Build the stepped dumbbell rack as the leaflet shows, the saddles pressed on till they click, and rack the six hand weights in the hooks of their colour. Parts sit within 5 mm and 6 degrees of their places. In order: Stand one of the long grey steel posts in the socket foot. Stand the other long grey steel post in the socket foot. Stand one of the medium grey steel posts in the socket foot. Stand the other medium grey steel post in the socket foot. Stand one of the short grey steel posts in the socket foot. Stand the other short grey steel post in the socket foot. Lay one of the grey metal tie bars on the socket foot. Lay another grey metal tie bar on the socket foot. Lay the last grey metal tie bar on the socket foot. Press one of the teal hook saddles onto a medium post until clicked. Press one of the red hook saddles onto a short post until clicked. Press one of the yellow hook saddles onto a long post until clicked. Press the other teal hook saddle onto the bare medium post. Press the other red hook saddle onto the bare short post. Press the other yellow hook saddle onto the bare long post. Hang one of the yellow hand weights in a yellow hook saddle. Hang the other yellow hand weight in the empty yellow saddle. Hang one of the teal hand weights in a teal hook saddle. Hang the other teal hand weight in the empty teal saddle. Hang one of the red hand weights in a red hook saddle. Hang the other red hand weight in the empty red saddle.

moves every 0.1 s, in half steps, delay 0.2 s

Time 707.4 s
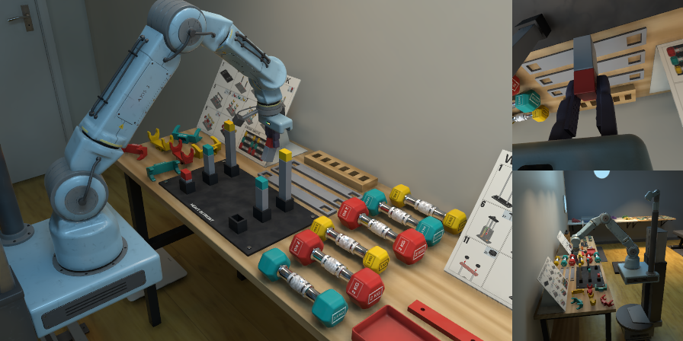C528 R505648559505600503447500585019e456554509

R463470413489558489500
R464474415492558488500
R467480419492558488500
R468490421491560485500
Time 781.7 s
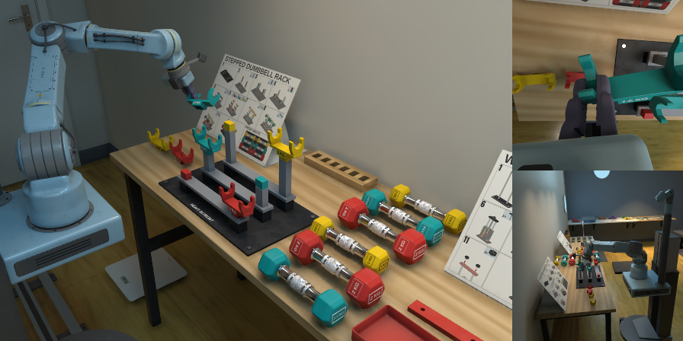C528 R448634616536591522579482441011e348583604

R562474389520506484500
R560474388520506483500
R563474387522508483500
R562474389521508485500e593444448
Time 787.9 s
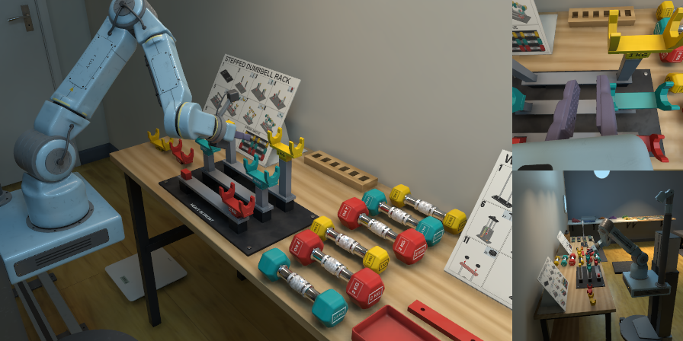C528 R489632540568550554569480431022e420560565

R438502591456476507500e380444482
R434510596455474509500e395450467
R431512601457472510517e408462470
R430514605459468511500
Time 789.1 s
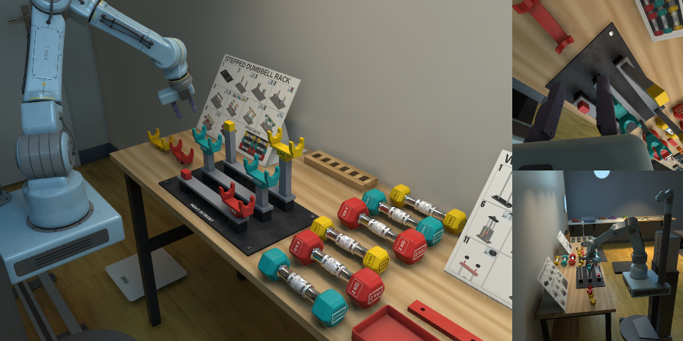C528 R446641604522596517594474524039e363552580

R468614541480464522500
R483600521486474518500e537558550
R492572508494484510500e527546535
R497538503498492506500e515524517
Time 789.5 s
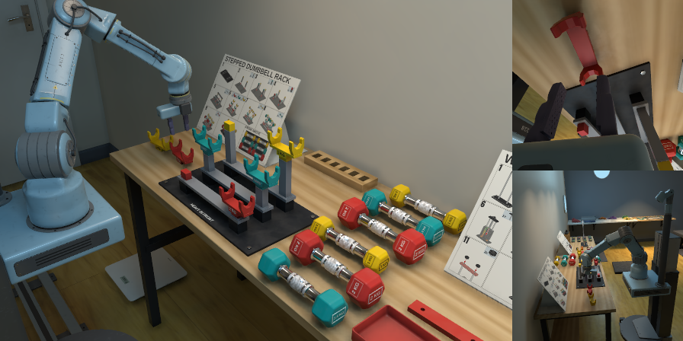C528 R437663615503600502585496552039e368565594

Re507506505
R500500500
hold
R501504498
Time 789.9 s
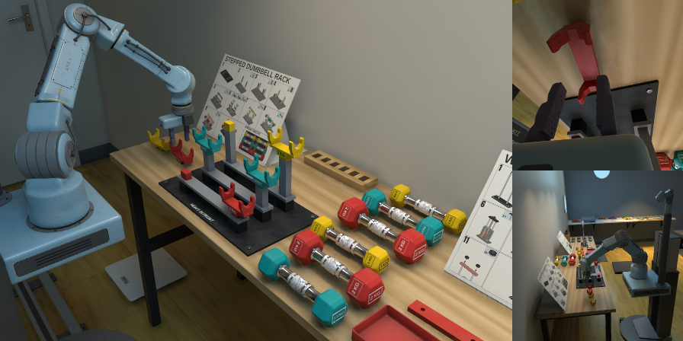C528 R437670616500600500583500556039e372572599

R501524498
R501548498498502499500
R501564498
R498566499
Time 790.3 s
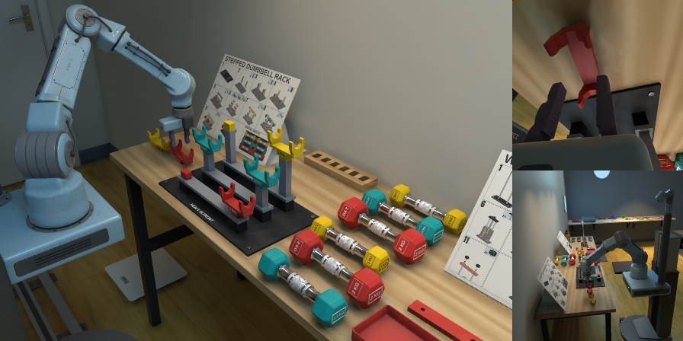C528 R437674616500600500583500556039e373573599

R499550497
R497534497
R496516498
hold
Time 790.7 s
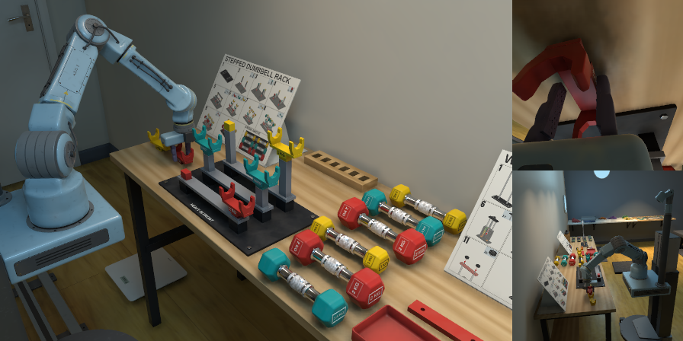C528 R436686615500600499583500556039e375580604

hold
R500500500500500500461
hold
hold
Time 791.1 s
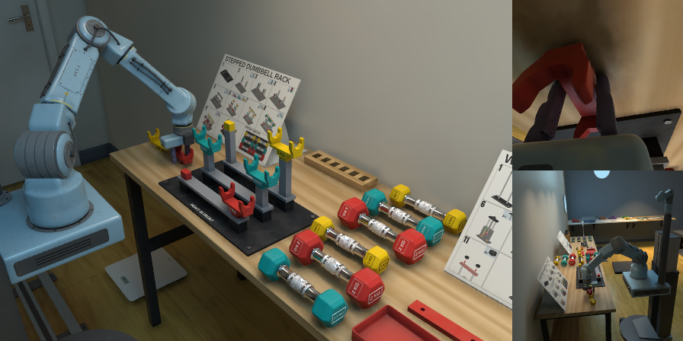C528 R436687615500600499583500556038e376581605

hold
hold
hold
hold
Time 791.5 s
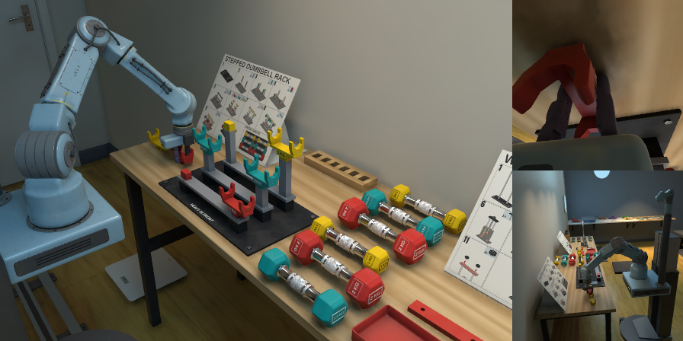C528 R436687615500600499583500556028e376582605

hold
R491472490
R481444477500498500500
R469424450
R463424424500496500500
R471438399e482422434
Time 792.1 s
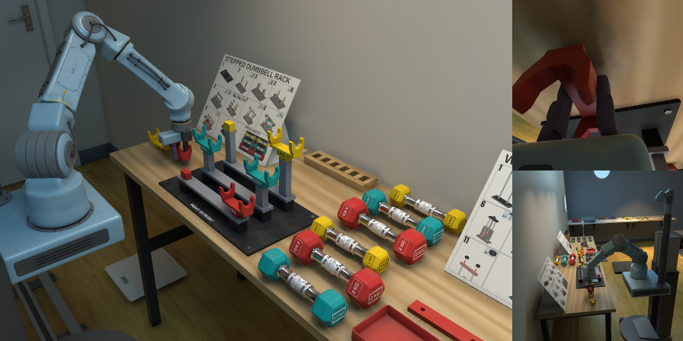C528 R434681613500600499583500556028e373576602

R489454382500498500500e505434437
R513470377499496502500
R534478378497496501500
R562482389498496499500
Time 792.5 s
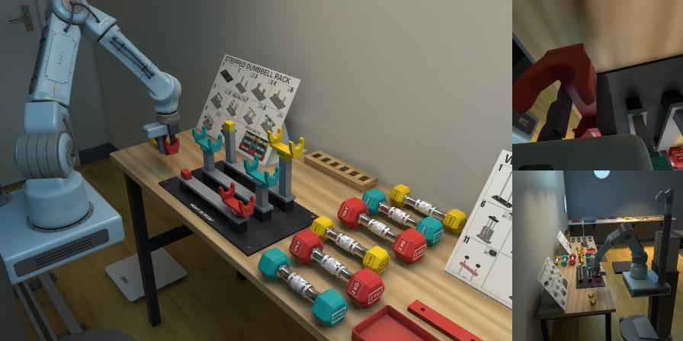C528 R429668593501600500581499558028e370559588

R578484407
R572504433500498500500
R550522458
R527518481498498499500
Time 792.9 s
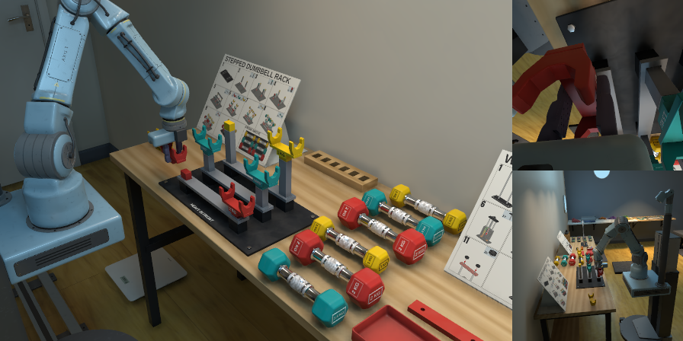C528 R440663569500600500580500561028e385552578

R509506495
hold
hold
hold
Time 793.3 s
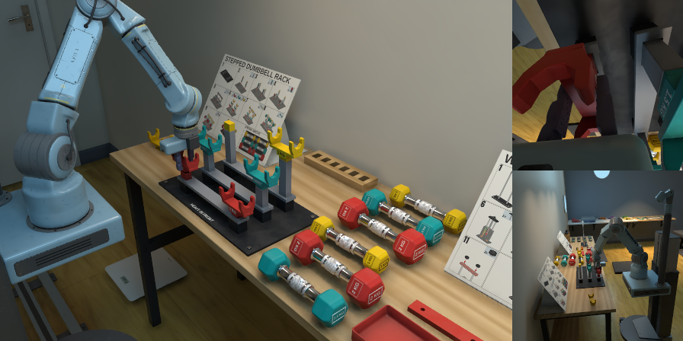C528 R447666564500600499579500562028e394554577

R499504502
R501508503
R502510501
R500510500
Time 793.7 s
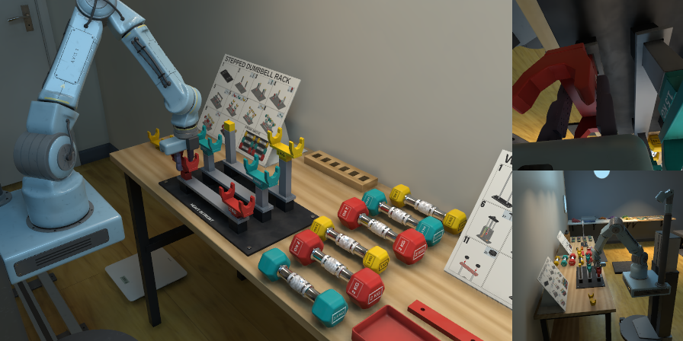C528 R447667564500600499579500562028e394555578

R500512500
R500512500
R500510500
R500510500
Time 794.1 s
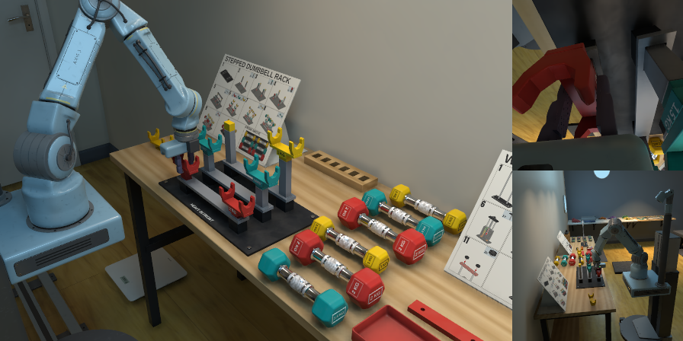C528 R447669564500600499579500562028e395556578

R500512500
R500512500
R500512500
R500516500
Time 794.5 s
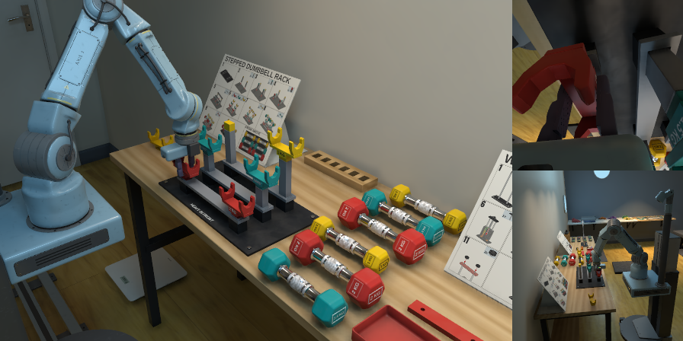C528 R447672564500600499579500562028e397557579

R500522500
R502500501500500500500
hold
hold
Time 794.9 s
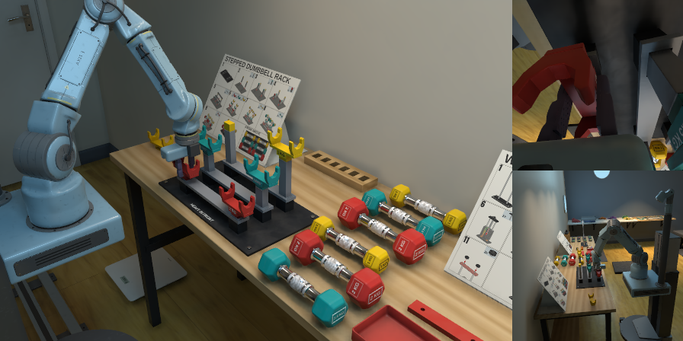C528 R447672564500600499579501561028e398557580

hold
hold
hold
R502500501500500500510
hold
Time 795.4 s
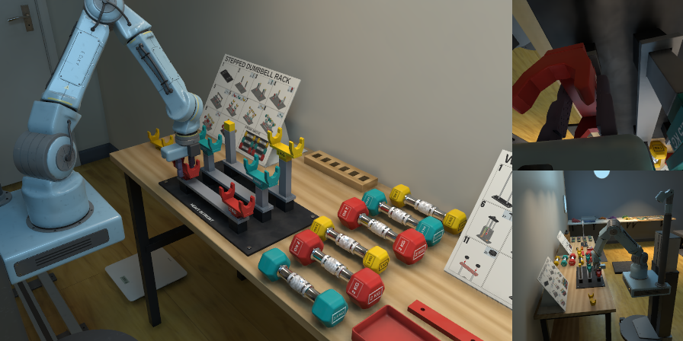C528 R447672564500600499579501562028e397557579

R502500501
hold
hold
hold
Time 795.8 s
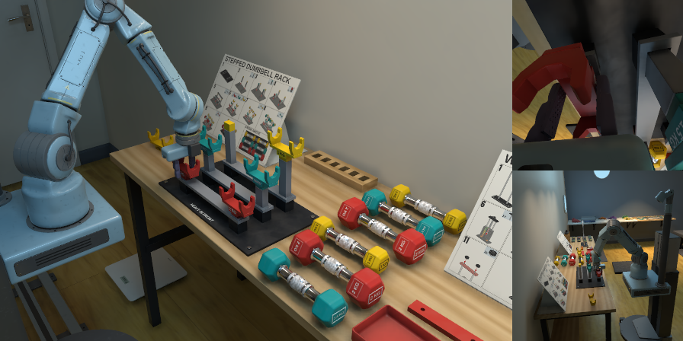C528 R447672564500600499579501562038e397558579

hold
R500474500
R499444502
R497416507500498500500
R492406518
R476432551500496500500
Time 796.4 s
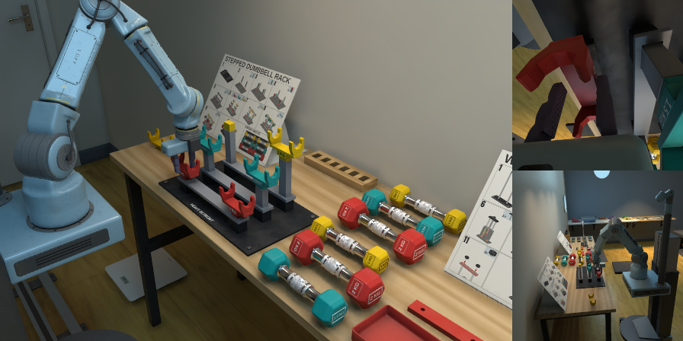C528 R447666564500600499579501562038e394554577

R464472587500496500500e436500519
R455506607500496500500e443522543
R453524611500496500500
R453530606500496500500
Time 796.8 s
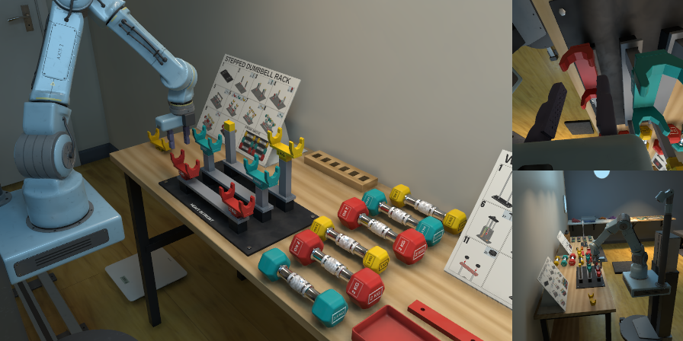C528 R443652575500600499577501563038e380549574

R455530607500496500500
R452530608502496501500
R452530610502496501500
R452530608502496501500
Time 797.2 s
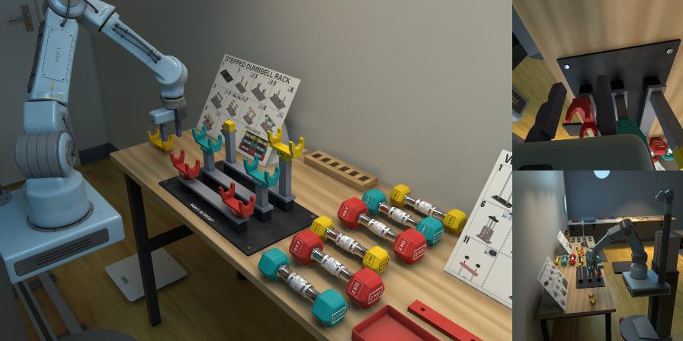C528 R433657598500600499575501566038e370556585

R452530608502496501500e460552544
R454530609500496500500
R454528604500496500500
R463522582503496499500
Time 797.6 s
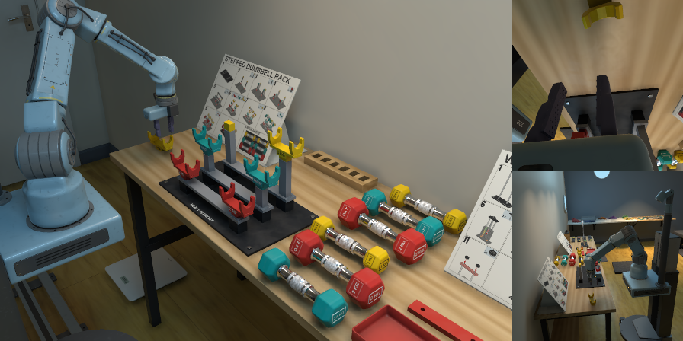C528 R423664622500600499574501568038e361566594

R475516559
R488508534502498501500
hold
R501500498500500500500
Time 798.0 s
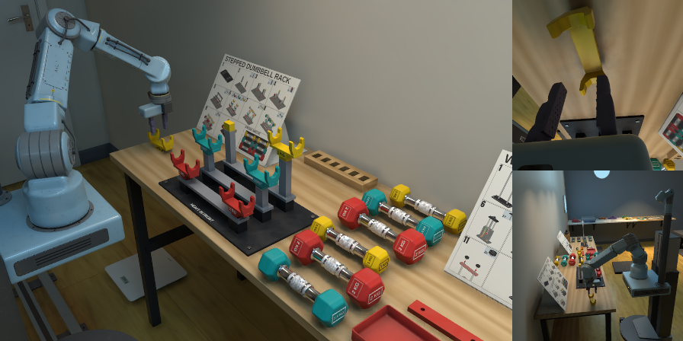C528 R415669640500600499572500569038e356576601

hold
R500504500
R500518500
R500534500
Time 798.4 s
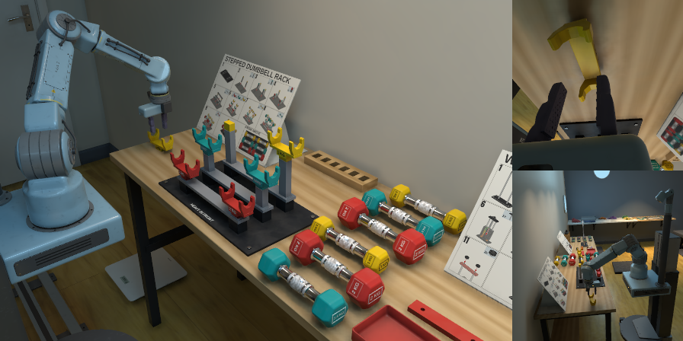C528 R414669641500600499572500570038e356577601

R500546500
R501552498
R501552498
R500546500
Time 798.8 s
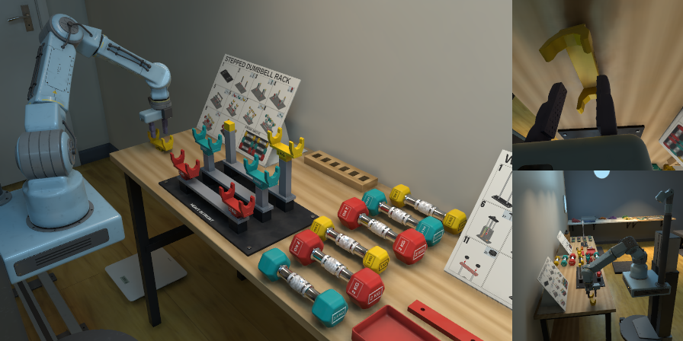C528 R414676641500600499572500570038e357580604

R498534499
R496520498
R499510497
hold
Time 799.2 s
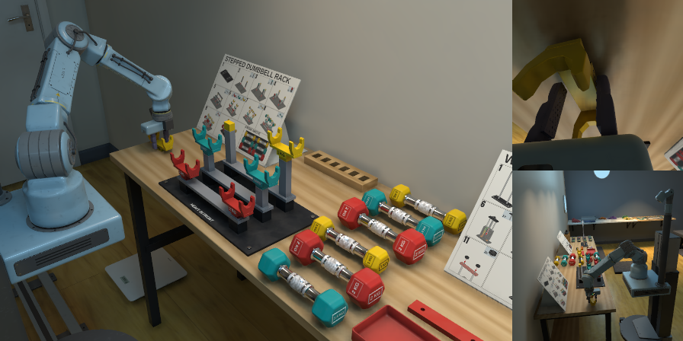C528 R414686641500600499572501570038e358586607

hold
R500498500500500500462
hold
hold
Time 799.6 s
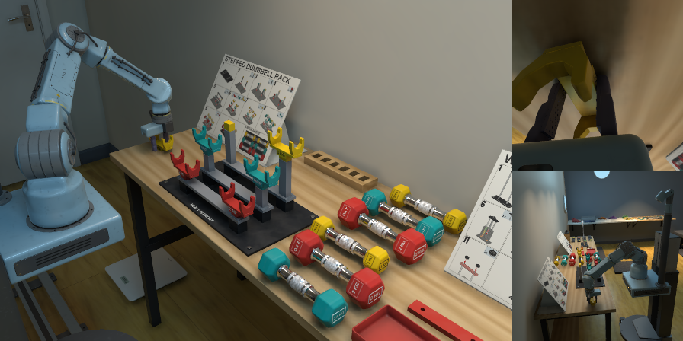C528 R414687641500600499572500570038e358586607

hold
hold
hold
hold
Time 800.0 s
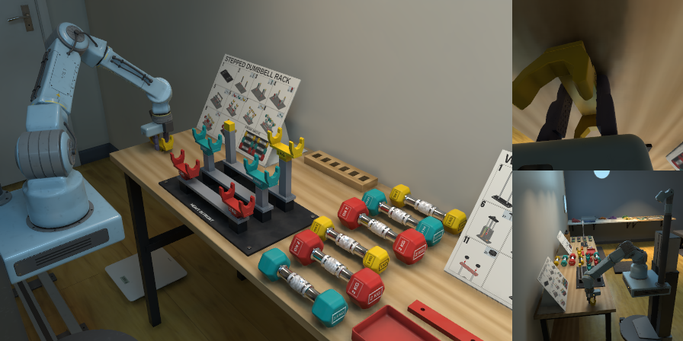C528 R414687641500600499572500570028e358586607

hold
R503474499
R509446493e494470484
R533428473500502500500
R556424454500504500500
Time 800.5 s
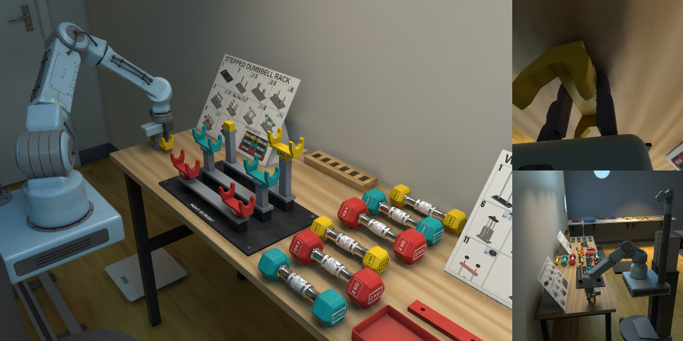C528 R414685641500600499572500570028e358585606

R572426441500504500500
R576432439500504500500
R578436437
R582436435498504499500
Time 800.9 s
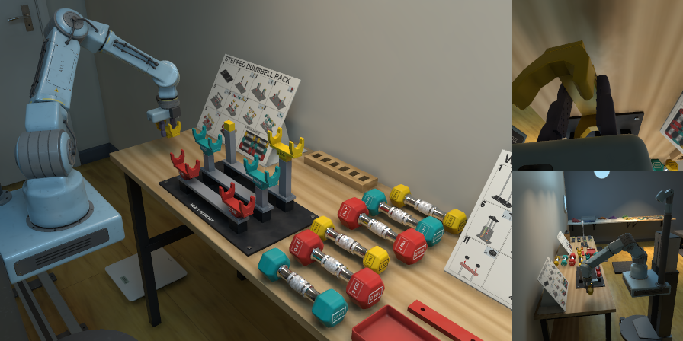C528 R425669632500600500573500568028e363574600

R584438435
R581440436500504500500
R582440435e550476469
R582438435500504500500
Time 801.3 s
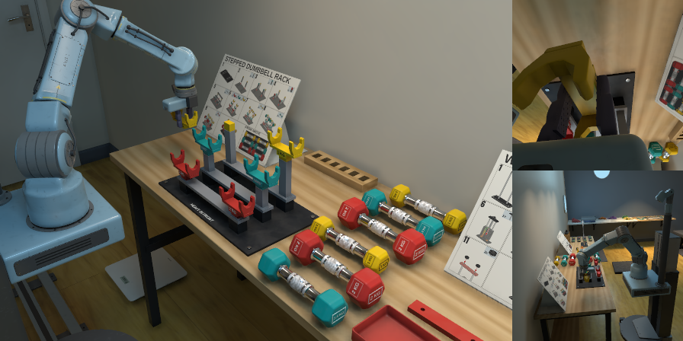C528 R442655618500600499575500566028e375565593

R584440433
R584446433500504500500
R588454431
R584468433501504498500
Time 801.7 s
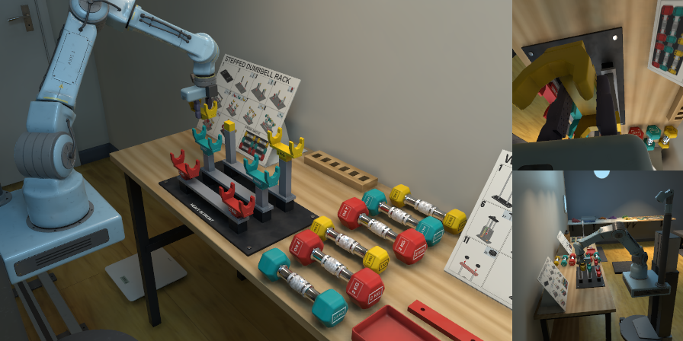C528 R460642604500600500577500564028e386559586

R562498450
R537524470498502499500
R516524487
hold
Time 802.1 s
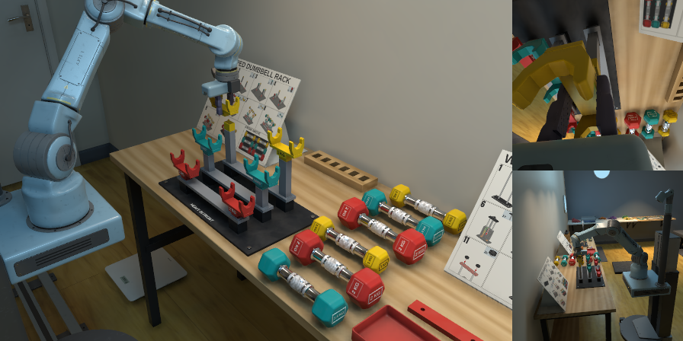C528 R476636590500600500578500562028e399559580

hold
hold
R500502500
R500506500500502500500
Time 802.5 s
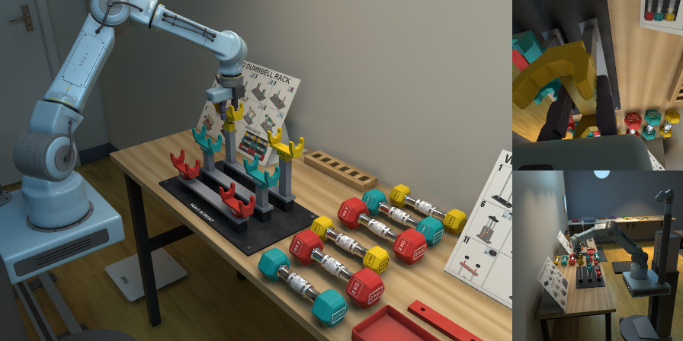C528 R479639588500600499578500562028e401560581

R500510500
R500510500
R500510500
R500512500
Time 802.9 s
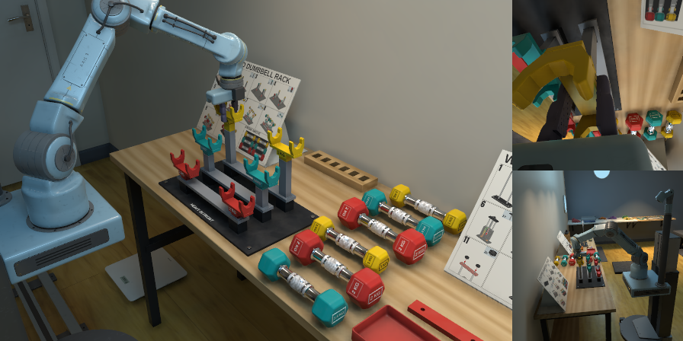C528 R478640588500600499579500561028e402561581

R499512502
R500510500
R500510500
R500510500
